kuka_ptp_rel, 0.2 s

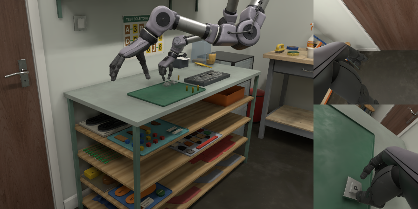R joints -5 24 79 54 -49 -51, 402 -385 906, 0 0 -100, 84 54 0, 14, tips 15 26 125, 22 67 126, 5 44 74, -11 40 66, -27 38 59. L joints 22 22 85 23 -70 -2, 592 424 1133, 0 0 -100, -100 0 0, 96, tips 15 12 123, 26 -105 124, 5 -106 125, -16 -106 122, -40 -102 103. Torso joints 727. Base. Camera 551 1392 1389, -5 -94 -35, -100 5 1

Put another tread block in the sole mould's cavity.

R: PTP_REL {A1 0.40, A2 -0.87, A3 -2.24, A4 0.06, A5 1.71, A6 -1.62}
R: GRIP(13.8)
L: PTP_REL {A1 -0.06, A2 0.04, A3 0.06, A4 0.03, A5 -0.01, A6 0.02}
